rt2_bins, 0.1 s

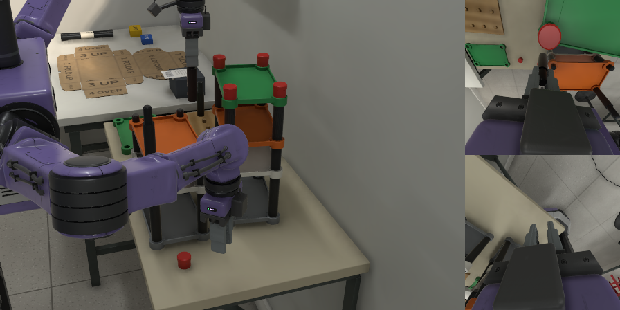R 401 -300 151, 0 0 -100, -64 -77 0, 22. L 468 152 365, 0 0 -100, -19 -98 0, 17. Base. Camera 137 -1114 821, 29 83 -49, 95 -32 1

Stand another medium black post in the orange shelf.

0 128 128 128 128 128 128 196 124 110 133 128 128 128 255 128 128 128
